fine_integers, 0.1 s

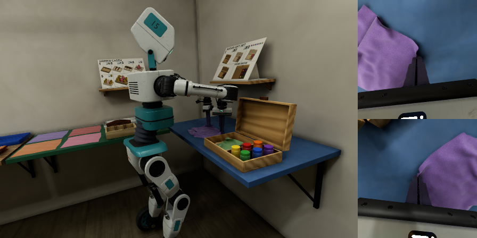R 496 -138 820, 1 4 -100, -59 80 3, 2. L 523 40 820, 0 -5 -100, 80 59 -3, 2. Base. Camera -398 -1081 1234, 49 84 -23, 85 -51 -8
49575,-13766,82018,-9777,29651,611,184,52274,3970,81996,14064,27883,-655,204,0,0,0

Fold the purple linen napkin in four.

49303,-13689,82318,-9763,29658,604,0,52002,4046,82397,14048,27893,-657,0,-23,0,0
